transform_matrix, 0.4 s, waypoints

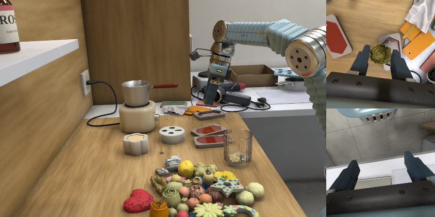R 313 11 223, 0 0 -100, 0 100 0, 94. L 361 547 76, 0 27 -96, 100 -4 -1, 45. Camera -688 675 384, 95 3 -30, 1 -100 -5
right matrix: -1.000 0.000 -0.001 0.313 0.000 1.000 -0.002 0.011 0.001 -0.002 -1.000 0.223; gripper: 0.094
left matrix: 0.045 0.999 0.002 0.361 0.961 -0.044 0.274 0.547 0.273 -0.010 -0.962 0.076; gripper: 0.045

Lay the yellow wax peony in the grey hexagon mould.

right matrix: -1.000 0.000 -0.001 0.313 0.000 1.000 -0.001 0.011 0.001 -0.001 -1.000 0.223
left matrix: 0.056 0.998 0.011 0.396 0.960 -0.057 0.275 0.538 0.275 -0.005 -0.961 0.054; gripper: 0.042
